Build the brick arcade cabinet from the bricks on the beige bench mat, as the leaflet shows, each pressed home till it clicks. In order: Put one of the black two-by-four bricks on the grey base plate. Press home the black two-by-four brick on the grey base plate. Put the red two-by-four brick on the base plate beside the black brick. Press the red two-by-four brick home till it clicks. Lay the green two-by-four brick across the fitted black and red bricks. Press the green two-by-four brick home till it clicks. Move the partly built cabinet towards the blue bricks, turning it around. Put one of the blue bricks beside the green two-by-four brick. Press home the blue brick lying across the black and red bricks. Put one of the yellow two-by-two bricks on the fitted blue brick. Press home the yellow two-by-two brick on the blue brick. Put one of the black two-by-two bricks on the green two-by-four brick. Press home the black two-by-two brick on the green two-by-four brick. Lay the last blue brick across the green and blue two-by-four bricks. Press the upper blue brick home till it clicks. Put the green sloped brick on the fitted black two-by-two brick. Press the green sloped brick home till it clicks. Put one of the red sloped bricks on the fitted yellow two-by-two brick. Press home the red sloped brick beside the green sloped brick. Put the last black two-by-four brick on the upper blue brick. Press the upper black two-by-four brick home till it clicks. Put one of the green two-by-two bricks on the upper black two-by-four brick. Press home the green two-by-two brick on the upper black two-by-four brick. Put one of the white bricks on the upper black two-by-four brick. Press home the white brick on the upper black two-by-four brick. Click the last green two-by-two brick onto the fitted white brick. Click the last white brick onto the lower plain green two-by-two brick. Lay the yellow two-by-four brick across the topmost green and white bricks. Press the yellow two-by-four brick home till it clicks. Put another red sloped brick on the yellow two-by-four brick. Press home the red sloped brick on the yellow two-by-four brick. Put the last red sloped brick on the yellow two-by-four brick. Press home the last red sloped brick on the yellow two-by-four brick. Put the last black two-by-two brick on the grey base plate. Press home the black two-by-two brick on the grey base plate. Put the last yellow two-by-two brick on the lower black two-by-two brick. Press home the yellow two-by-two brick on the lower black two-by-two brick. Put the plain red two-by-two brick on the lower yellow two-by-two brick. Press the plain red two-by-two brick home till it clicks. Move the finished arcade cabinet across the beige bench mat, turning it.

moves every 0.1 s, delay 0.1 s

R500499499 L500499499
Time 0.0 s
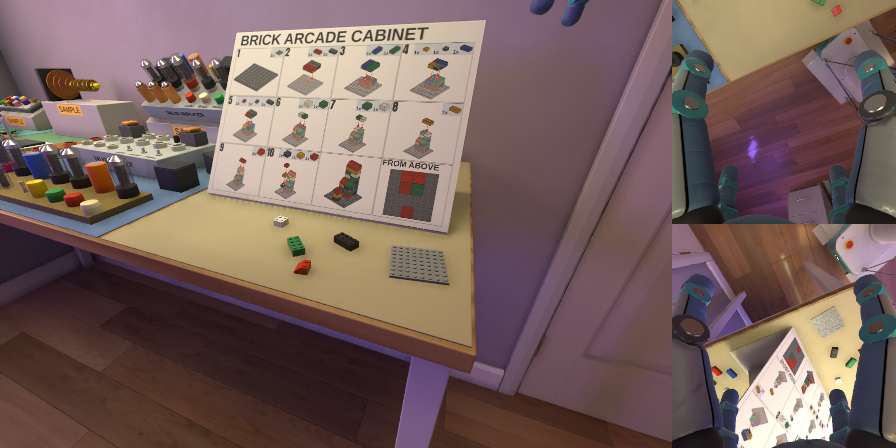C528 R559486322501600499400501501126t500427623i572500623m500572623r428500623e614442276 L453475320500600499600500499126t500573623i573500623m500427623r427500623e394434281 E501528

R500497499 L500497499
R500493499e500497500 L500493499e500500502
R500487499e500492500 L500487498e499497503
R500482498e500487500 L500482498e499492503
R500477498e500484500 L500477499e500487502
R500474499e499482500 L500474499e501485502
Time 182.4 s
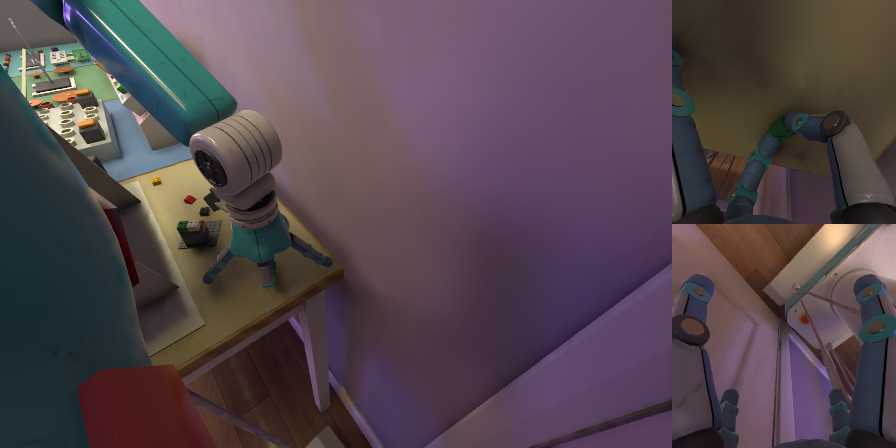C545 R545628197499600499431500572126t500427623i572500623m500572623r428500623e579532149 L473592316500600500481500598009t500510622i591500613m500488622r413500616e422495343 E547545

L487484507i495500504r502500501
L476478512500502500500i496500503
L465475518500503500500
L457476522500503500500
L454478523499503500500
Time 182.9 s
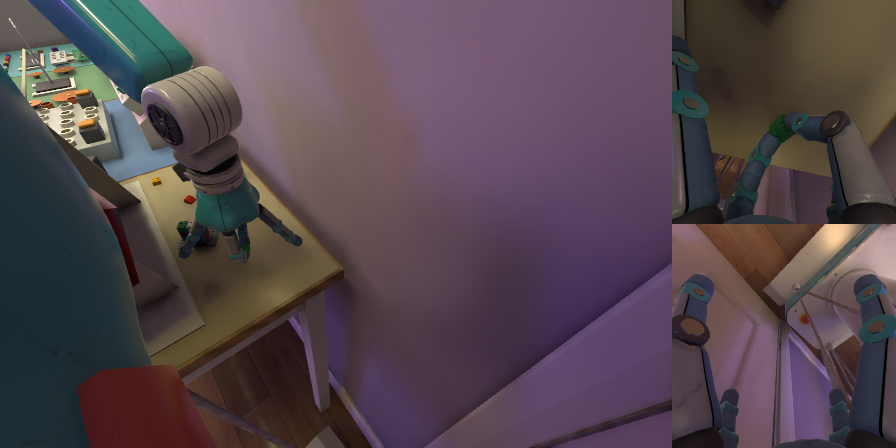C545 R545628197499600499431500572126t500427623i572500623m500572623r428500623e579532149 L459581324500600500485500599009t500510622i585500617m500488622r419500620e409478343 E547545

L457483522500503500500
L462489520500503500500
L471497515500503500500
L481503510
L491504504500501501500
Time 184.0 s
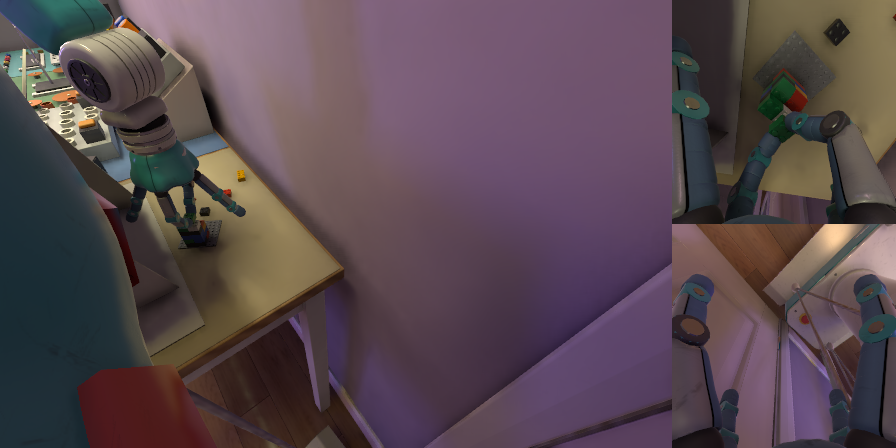C545 R545628197499600499431500572126t500427623i572500623m500572623r428500623e579532149 L440578333500600500490500599009t500510622i585500617m500488622r419500620e399464338 E547545

L500503501500497500500
L500504501
L500503500
hold
hold
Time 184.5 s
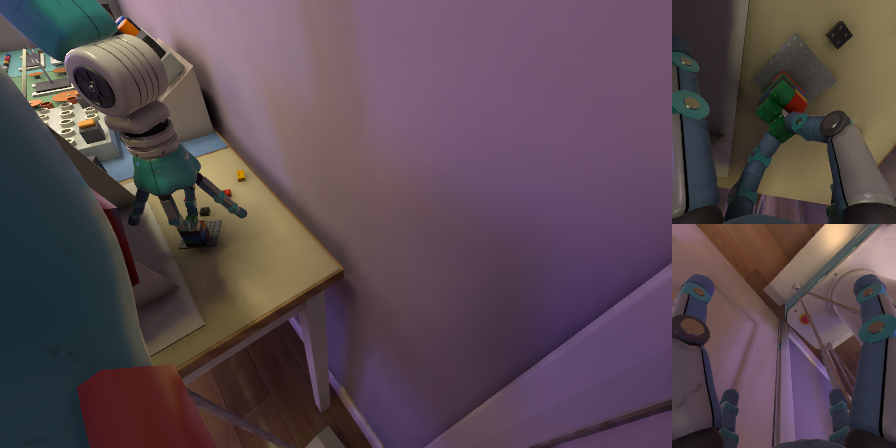C545 R545628197499600499431500572126t500427623i572500623m500572623r428500623e579532149 L440579334500600500487500599009t500510622i585500617m500488622r419500620e400465338 E547545

L500499500
L500497499
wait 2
L500500500
L500502500
L500502500
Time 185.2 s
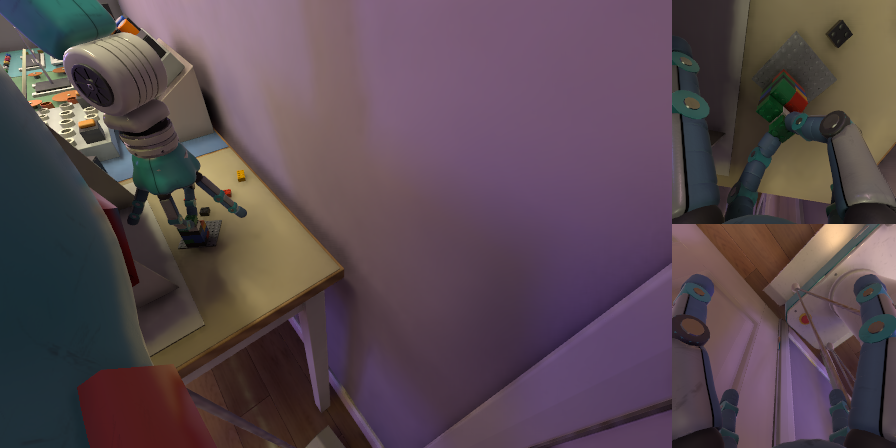C545 R545628197499600499431500572126t500427623i572500623m500572623r428500623e579532149 L440579333500600500487500599009t500510622i585500617m500488622r419500620e400466338 E547545

hold
hold
L499502500
L499504500
L498505500
L498507500
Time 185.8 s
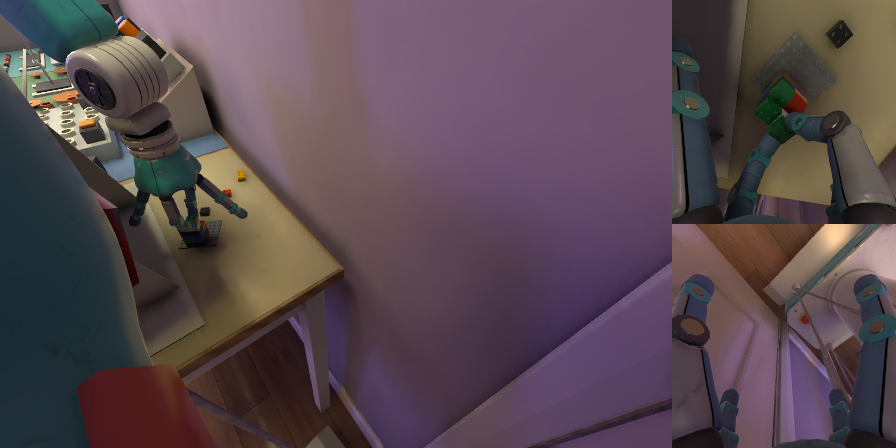C545 R545628197499600499431500572126t500427623i572500623m500572623r428500623e579532149 L440580334500600500487500599009t500510622i585500617m500488622r419500620e400466339 E547545

L498507500
L498507500
hold
hold
L499502500
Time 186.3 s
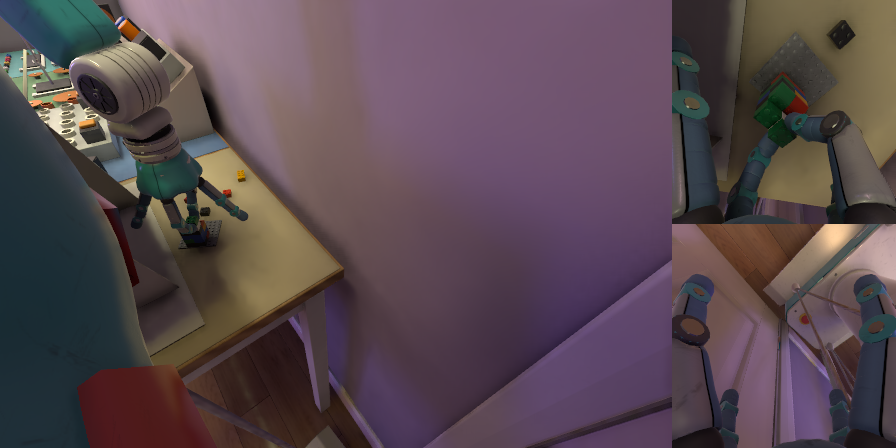C545 R545628197499600499431500572126t500427623i572500623m500572623r428500623e579532149 L440581334500600500487500599009t500510622i585500617m500488622r419500620e400467339 E547545

L500499500t500482488m500527481r497500498
L500499500t500493497m500510495r499500499
Lt500501500m500499500r499500500
Lt500502500m500499500
Lt500503500m500498500
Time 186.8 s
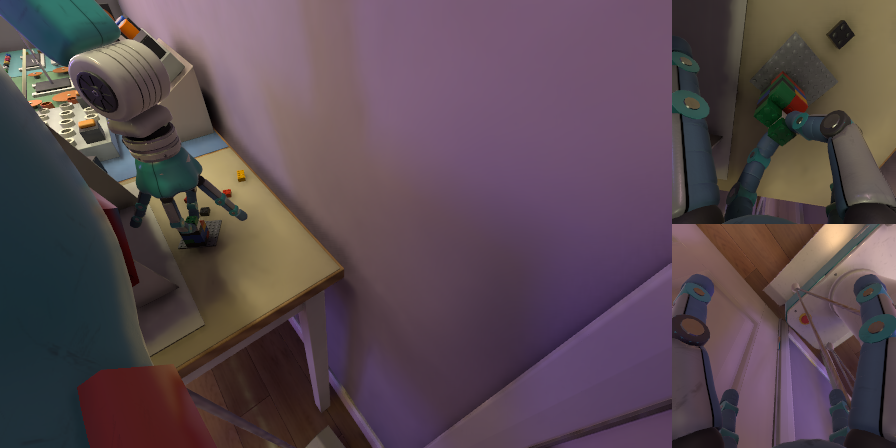C545 R545628197499600499431500572126t500427623i572500623m500572623r428500623e579532149 L440580334500600500487500599013t500512622i585500617m500485623r420500620e400467339 E547545

Lt500504500m500497500
Lt500507500i505500496m500495500r492500495
Lm500495500r492500494
Lt500504501i509500493r492500495
Li509500493r493500495
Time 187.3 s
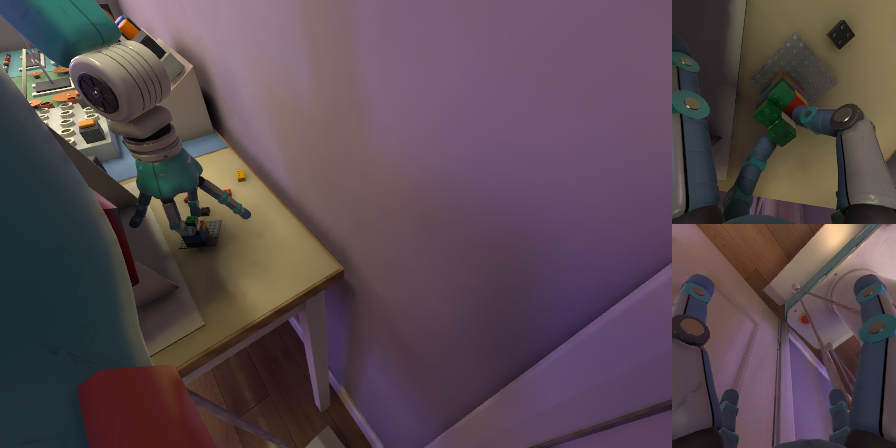C545 R545628197499600499431500572126t500427623i572500623m500572623r428500623e579532149 L440581334500600500487500599025t500519622i588500616m500480623r412500615e400467339 E547545

Lr492500494
Li503500497m500500501r494500495
Li502500498
Li502500498r498500498
Lr498500498
L500498500
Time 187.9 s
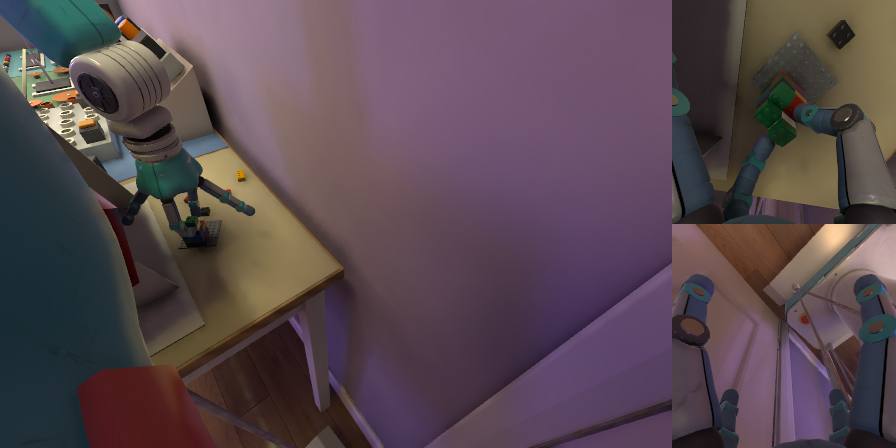C545 R545628197499600499431500572126t500427623i572500623m500572623r428500623e579532149 L440581334500600500487500599027t500520623i596500609m500480624r406500610e400467339 E547545

L500494500r497500497
L501489500
L504483502500499499500
L507478506500498499500t500501500
L509469511500494499500
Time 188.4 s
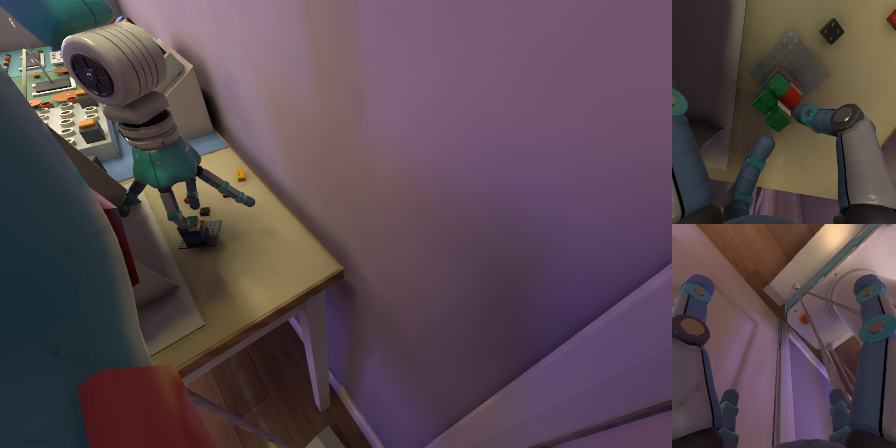C545 R545628197499600499431500572126t500427623i572500623m500572623r428500623e579532149 L442574335501600500486500599027t500520623i596500609m500480624r406500610e399462338 E547545

L510459515500491499500
L507450519499487498500
L502446522499484498500
L495444524499481497500
L488445524498479498500
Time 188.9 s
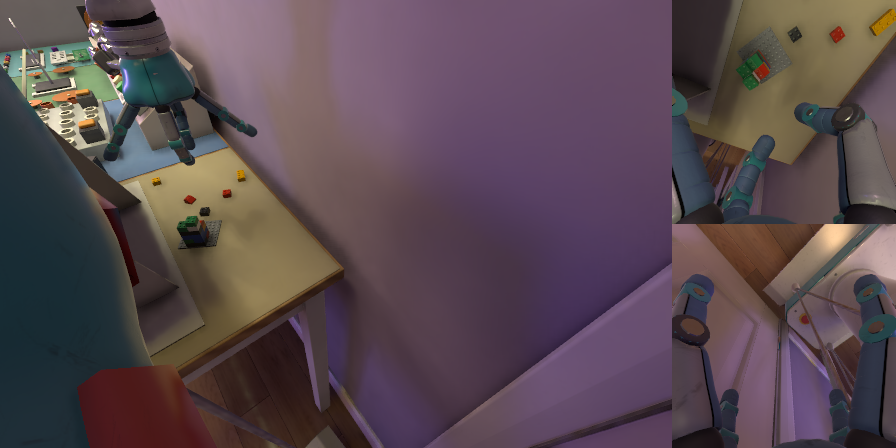C545 R545628197499600499431500572126t500427623i572500623m500572623r428500623e579532149 L444548346505600500461502592028t500521623i596500609m500480624r406500610e393443328 E547545

L480447524498477499500
L473450524498476499500e484478468
L465455523498474499500
L459460520497472500500
L453466517497471502500
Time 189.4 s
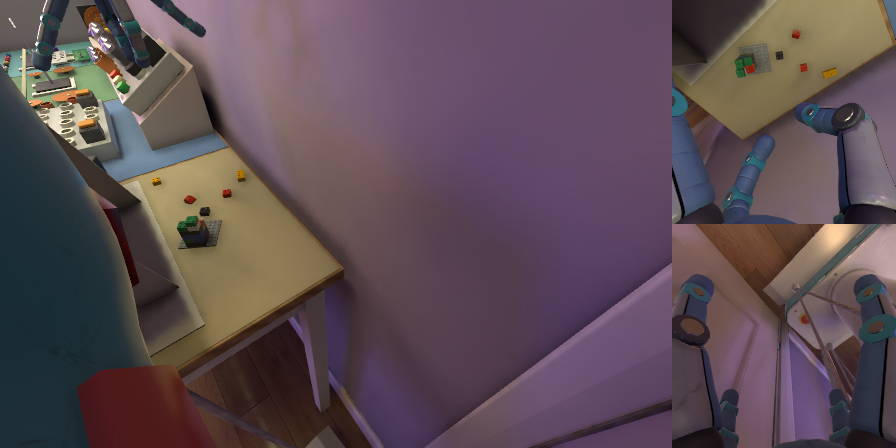C545 R545628197499600499431500572126t500427623i572500623m500572623r428500623e579532149 L428522358506600499423506563028t500521623i596500609m500480624r406500610e385431311 E547545

L449473514498470503500
L444482508498468504500
L442489501498467504500
L443499491499467505500
L446509483499468506500
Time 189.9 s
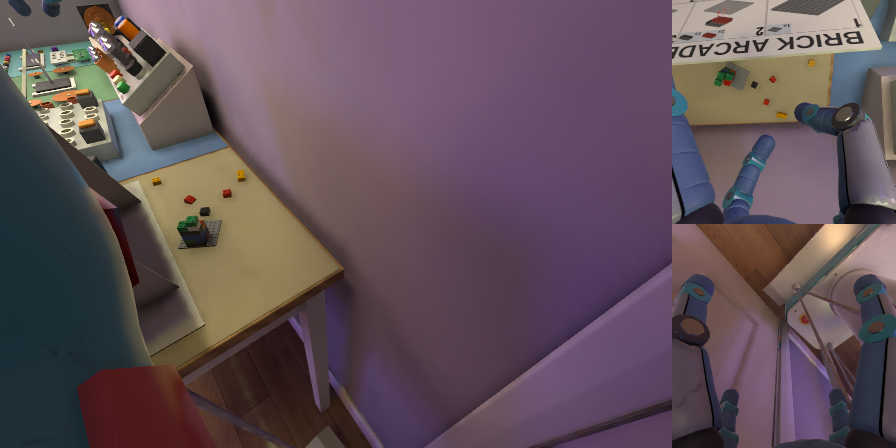C545 R545628197499600499431500572126t500427623i572500623m500572623r428500623e579532149 L398514360501600498400501508028t500521623i596500609m500480624r406500610e383425300 E547545

L453519473500470505500
L461527466501472505500
L471532460501476504500
L480536457501480503500
L487539456501485502500
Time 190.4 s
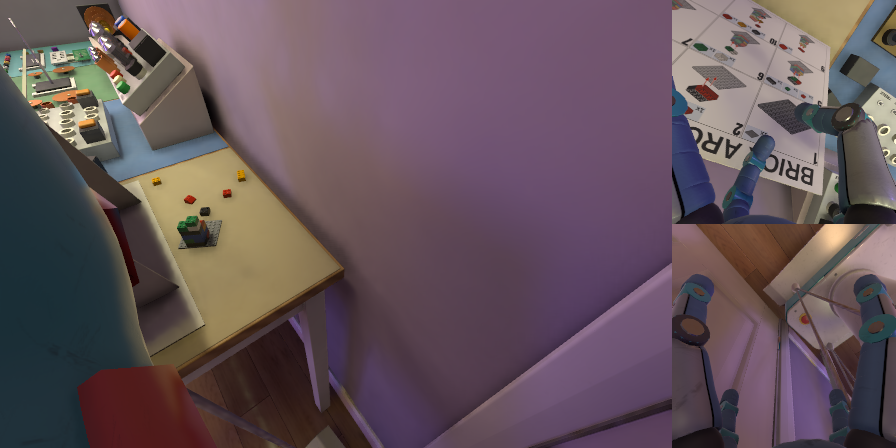C545 R545628197499600499431500572126t500427623i572500623m500572623r428500623e579532149 L378529342494600497409494460028t500521623i596500609m500480624r406500610e384421296 E547545

L492542456501489501500
L496543458501494500500
L497543461
L498535471
L498526480500500499500
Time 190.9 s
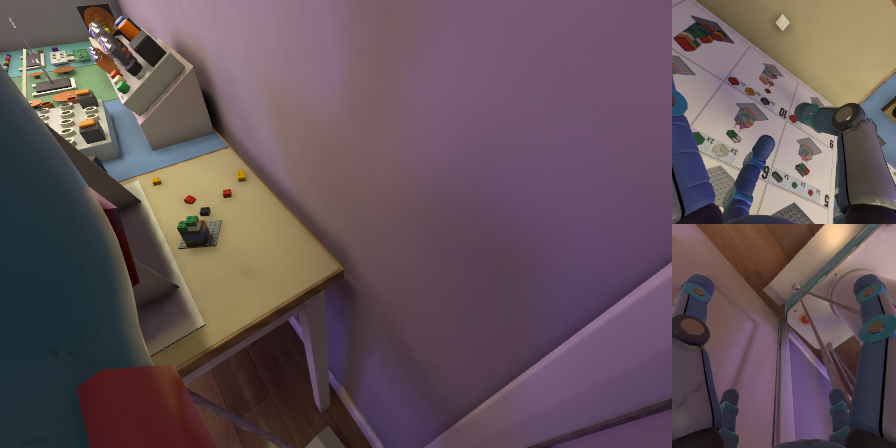C545 R545628197499600499431500572126t500427623i572500623m500572623r428500623e579532149 L376552320494600498414494450028t500521623i596500609m500480624r406500610e386428309 E547545

L499522484501500498500e509521532
L498523484e510525533
L496532480500500499500e504538530
L492543478501500498500
L489546478
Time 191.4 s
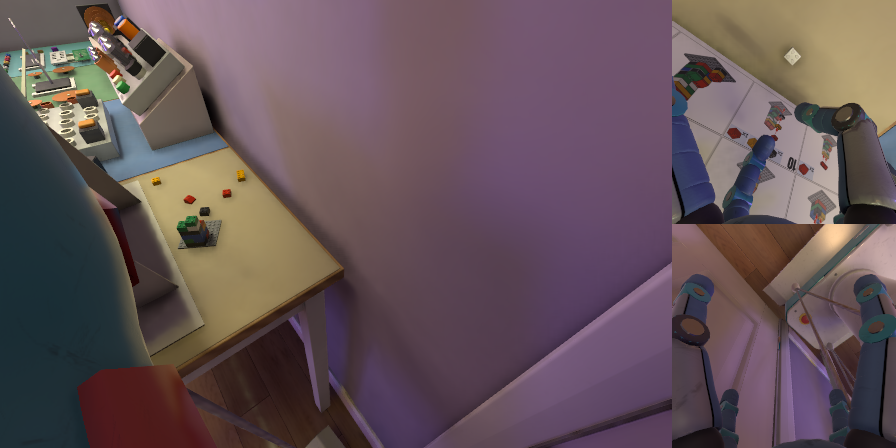C545 R545628197499600499431500572126t500427623i572500623m500572623r428500623e579532149 L374569310497600499413497450028t500521623i596500609m500480624r406500610e388446324 E547545

L488543483501500498500
L489533489
L491525493500500499500
L494515496
hold
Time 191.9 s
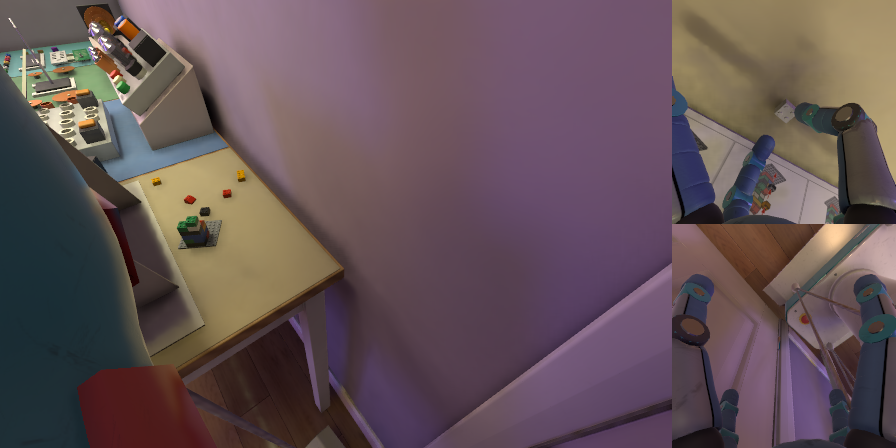C545 R545628197499600499431500572126t500427623i572500623m500572623r428500623e579532149 L369587304500600500413500450028t500521623i596500609m500480624r406500610e387467327 E547545

hold
hold
hold
hold
L500505501
L500510502
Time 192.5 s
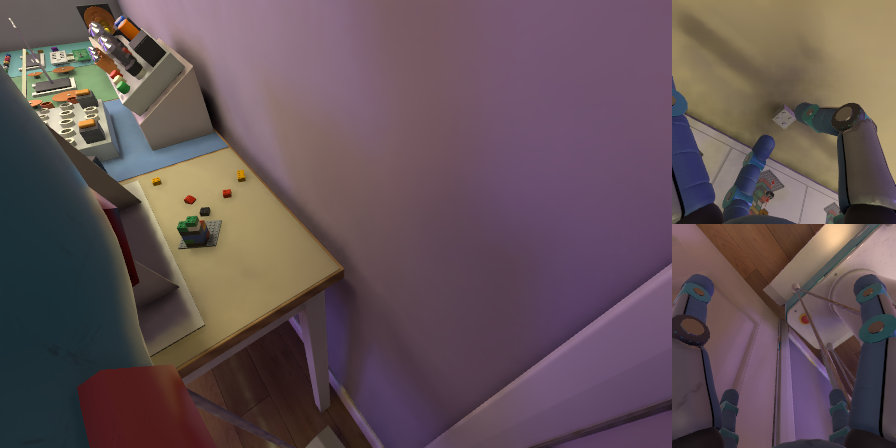C545 R545628197499600499431500572126t500427623i572500623m500572623r428500623e579532149 L369587304500600500413500450028t500521623i596500609m500480624r406500610e387468328 E547545

L500511501
L500508500t500495500m500505500r498500498
L500504500t500489500m500506500
Lt500491500m500506500
Lm500506500
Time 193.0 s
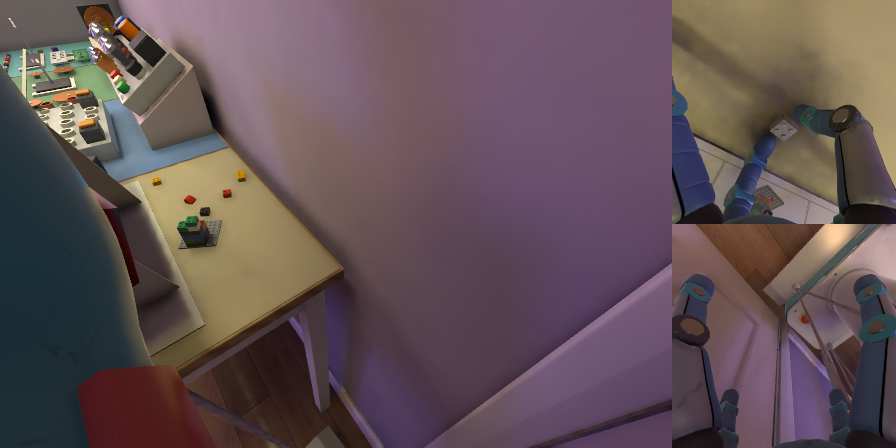C545 R545628197499600499431500572126t500427623i572500623m500572623r428500623e579532149 L369592305500600500413500450018t500514624i596500609m500483624r406500611e387472328 E547545

Lt500497499m500506499
Lt500494496i499500501m500510495r498500498
Lt500484490i496500504m500523485r501500500
Lt500477484i495500504m500531476r503500502
L501497500i495500504r505500504
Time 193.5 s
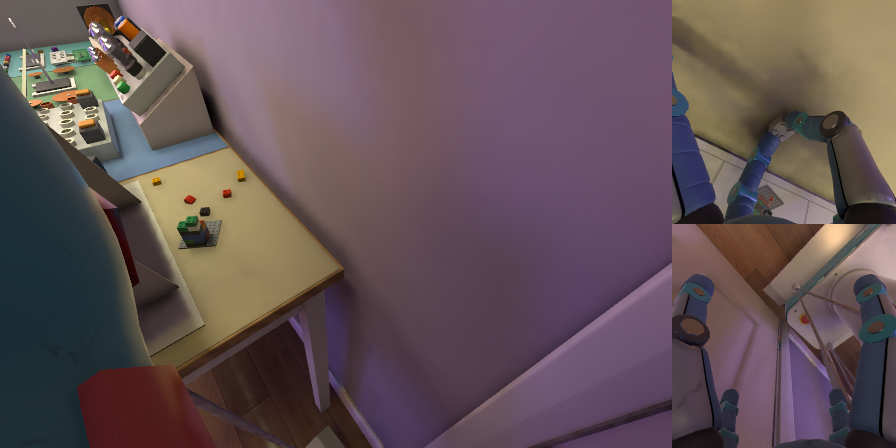C545 R545628197499600499431500572126t500427623i572500623m500572623r428500623e579532149 L369592304500600500413500450010t500511623i595500610m500487623r408500612e387472328 E547545

L503488504t500476482i495500504m500532474r504500503
L504477509500500501500t500476482i495500504m500533473r503500502
L505465515500502502500i494500504
L506456519500504503500t500476482i494500504m500534472
L505449524500505504500i495500503r499500499
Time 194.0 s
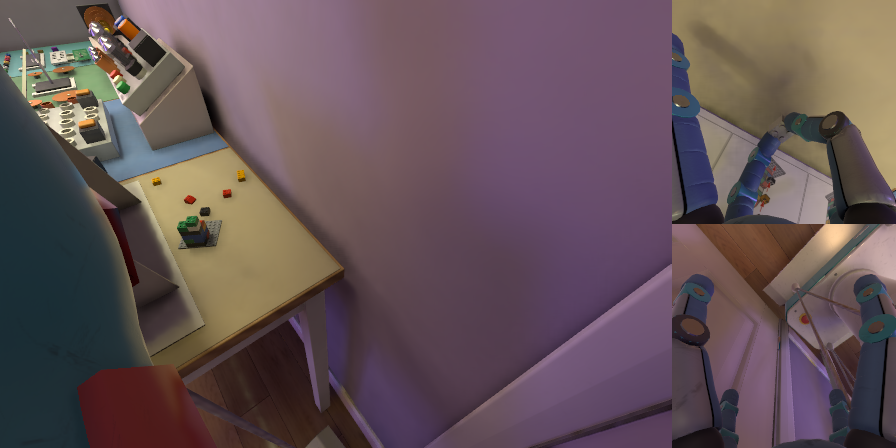C545 R545628197499600499431500572126t500427623i572500623m500572623r428500623e579532149 L370580309498600500412498452009t500510622i586500616m500487623r417500619e387455327 E547545

L504446526500507504500i494500503
L503445528500508504500
L502445531499510504500i495500503r497500498
L501445532498511504500i495500502
L501447532497512503500
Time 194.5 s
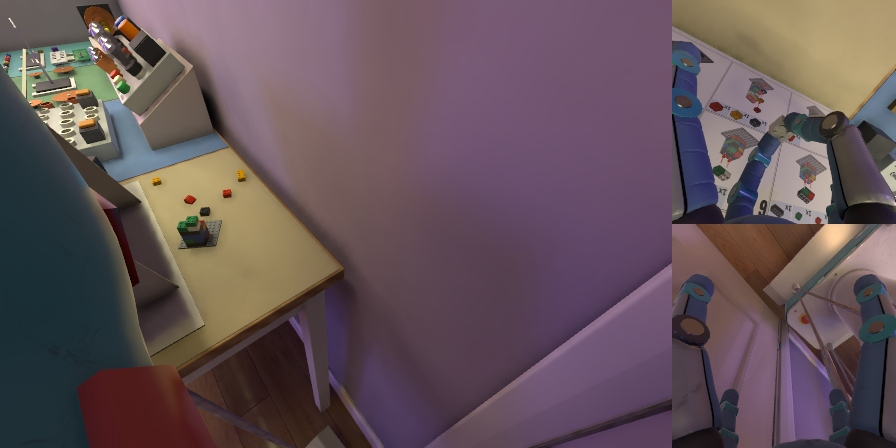C545 R545628197499600499431500572126t500427623i572500623m500572623r428500623e579532149 L372551325489599500407490466009t500510622i579500620m500487623r419500620e388425310 E547545

L501448534496515502500
L503449536495518501500
L510451537494522499500
L518456537493526497500
L530466532493529496500
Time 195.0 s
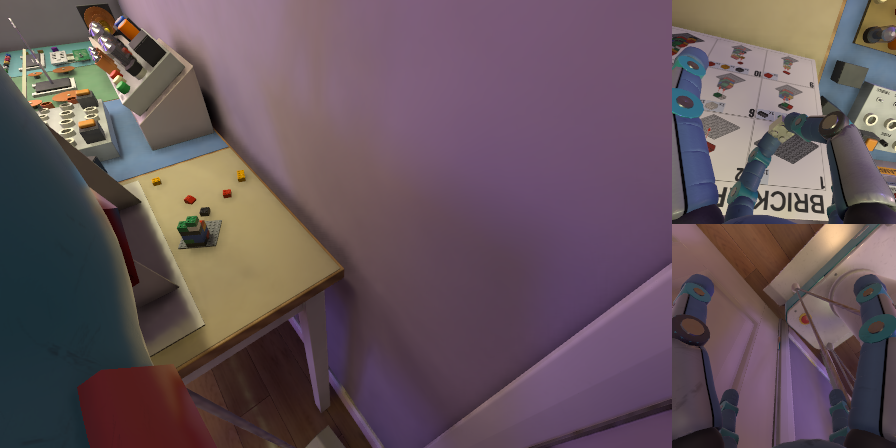C545 R545628197499600499431500572126t500427623i572500623m500572623r428500623e579532149 L375524344487599496401487500009t500510622i576500621m500487623r418500619e386419296 E547545

L542477526493531495500
L552489518494532494500
L558499511495530493500
L561507504496528492500
L561511500496525492500
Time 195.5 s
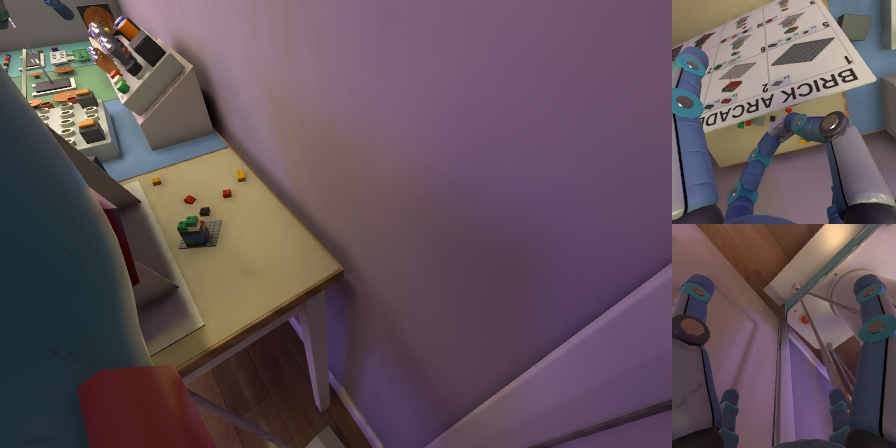C545 R545628197499600499431500572126t500427623i572500623m500572623r428500623e579532149 L401516355494599490416500555009t500510622i576500621m500487623r418500619e386424304 E547545

L559515496498523492500
L558518493499522493500
L556523490501522494500
L553528488502521495500
L545535485503520496500
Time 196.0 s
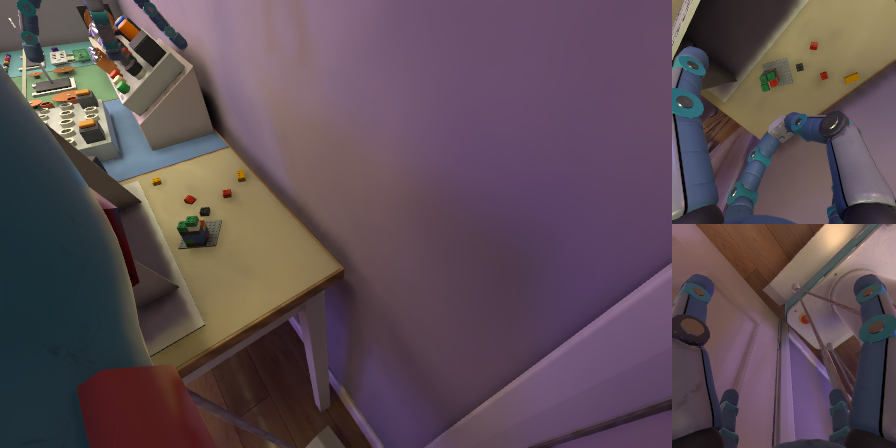C545 R545628197499600499431500572126t500427623i572500623m500572623r428500623e579532149 L434527352502599489449510585009t500510622i576500621m500487623r418500619e389434319 E547545

L537542481503520497500
L522549478504518498500
L507553478504515499500
L493554478504512499500
L483552479504509500500
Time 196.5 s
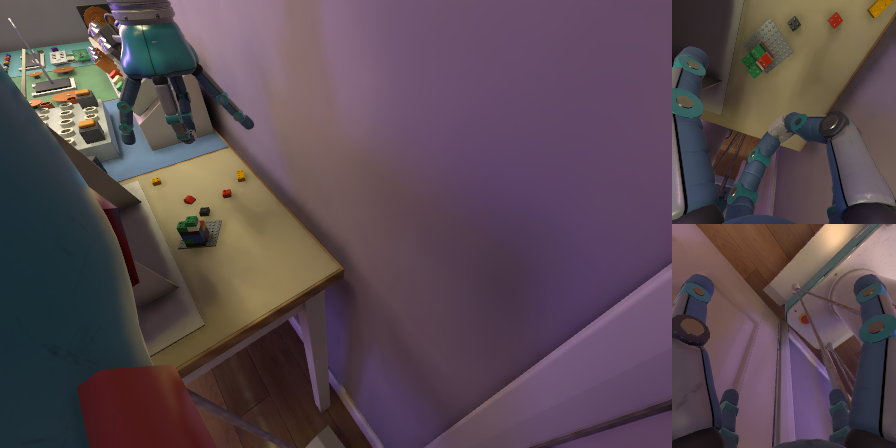C545 R545628197499600499431500572126t500427623i572500623m500572623r428500623e579532149 L447553341502600494480506598009t500510622i576500621m500487623r418500619e395450333 E547545

L479545482504506501500
L478538485504504501500
L481529489503502501500
L486520493
L492510496
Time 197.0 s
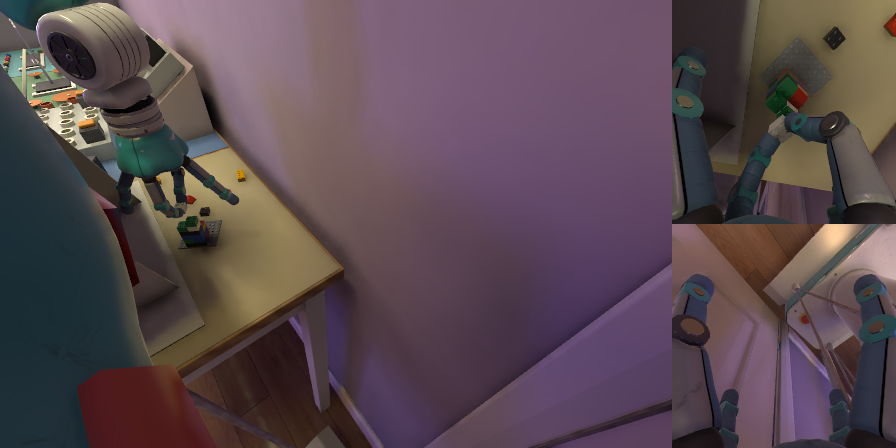C545 R545628197499600499431500572126t500427623i572500623m500572623r428500623e579532149 L436575333501600499488501599009t500510622i576500621m500487623r417500619e396462335 E547545

hold
hold
hold
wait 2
L500499501
hold
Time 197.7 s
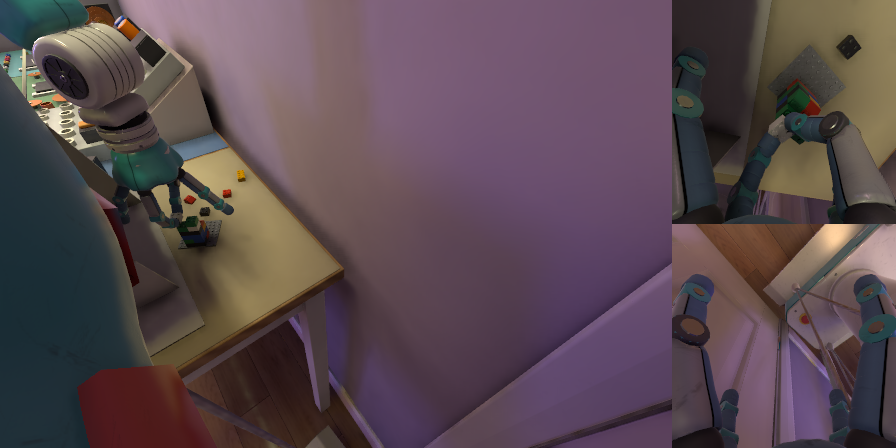C545 R545628197499600499431500572126t500427623i572500623m500572623r428500623e579532149 L435576332501600500488500599009t500510622i576500621m500487623r417500619e396462335 E547545

hold
hold
L501501501500499500500
L502504502
L502504501500499500500
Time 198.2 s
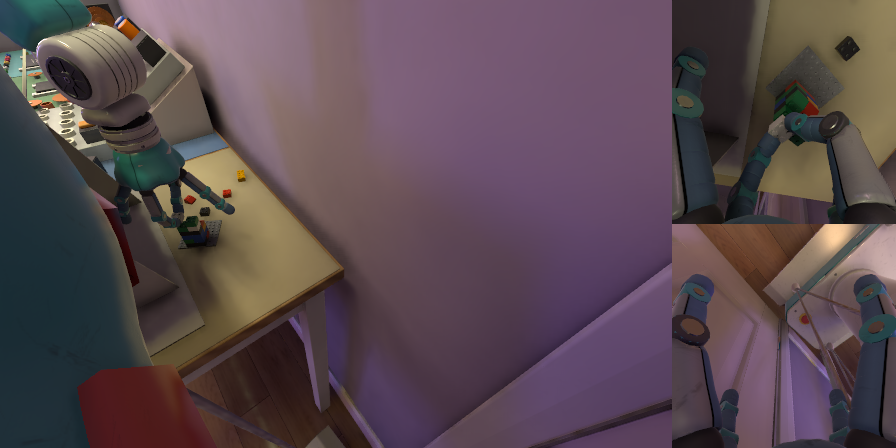C545 R545628197499600499431500572126t500427623i572500623m500572623r428500623e579532149 L436578333500600500487500599009t500510622i576500621m500487623r417500619e396463335 E547545

L503503500
L501503500
L500503500
hold
hold
